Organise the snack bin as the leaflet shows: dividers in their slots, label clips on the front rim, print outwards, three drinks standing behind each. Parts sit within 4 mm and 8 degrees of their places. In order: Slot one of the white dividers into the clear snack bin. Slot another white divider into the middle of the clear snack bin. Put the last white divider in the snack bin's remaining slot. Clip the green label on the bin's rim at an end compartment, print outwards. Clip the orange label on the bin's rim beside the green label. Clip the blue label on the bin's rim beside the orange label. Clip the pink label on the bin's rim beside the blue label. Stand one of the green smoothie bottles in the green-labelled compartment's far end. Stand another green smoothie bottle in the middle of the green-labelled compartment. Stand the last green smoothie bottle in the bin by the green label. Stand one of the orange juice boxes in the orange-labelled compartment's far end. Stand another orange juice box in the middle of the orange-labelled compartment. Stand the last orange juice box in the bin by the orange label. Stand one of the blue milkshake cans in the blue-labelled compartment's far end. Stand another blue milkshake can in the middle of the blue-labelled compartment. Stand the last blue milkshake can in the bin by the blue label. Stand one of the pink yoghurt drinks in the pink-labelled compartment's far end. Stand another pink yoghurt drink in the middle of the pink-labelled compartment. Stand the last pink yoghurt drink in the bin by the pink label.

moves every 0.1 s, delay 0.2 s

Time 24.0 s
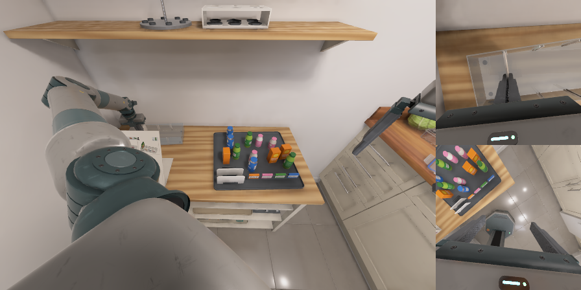C547 R597570296500600500571500429128e637505220 L371672433498598518600500509003e386558351 E545547

L500499499500500500525
hold
hold
hold
L500492498
L500482498
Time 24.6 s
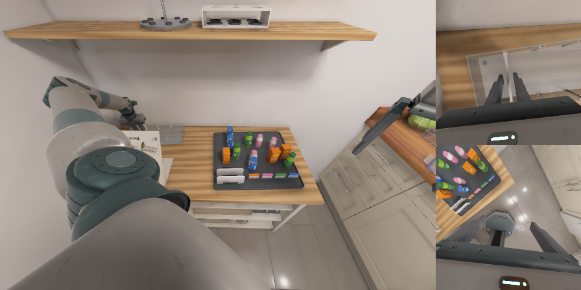C547 R597570296500600500571500429128e637505220 L371672433498598517600500508028e387558352 E545547

L502467498
L504451497e480484481
L515449493500504500500e477484476
L533460485500510500500
L551475479500516500500
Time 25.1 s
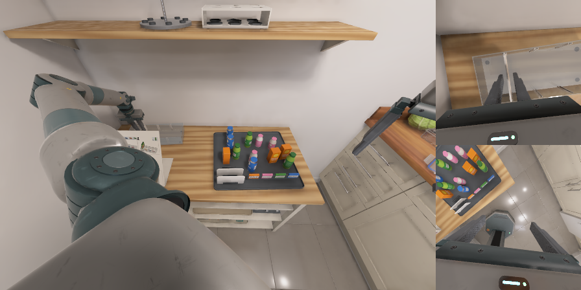C547 R597570296500600500571500429128e637505220 L373660433498598517600500508028e381553346 E545547

L562487475500519500500
L567493473500521499500
L569496472500521499500
L570496471500521499500e497497496
L570496471500521499500e499501499
